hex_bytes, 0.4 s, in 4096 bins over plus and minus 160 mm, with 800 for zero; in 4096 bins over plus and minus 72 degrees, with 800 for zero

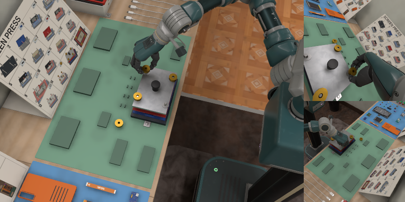R -1 949 672, 1 100 1, -96 1 -29, 22, tips 16 28 124, 24 65 125, 6 64 125, -10 42 56, -22 42 51. Base. Camera 1051, 2 87 49, 100 -2 0

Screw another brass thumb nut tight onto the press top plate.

7FB7FE81E800800800ED8800800800800800800800800800800800800800800800800800800
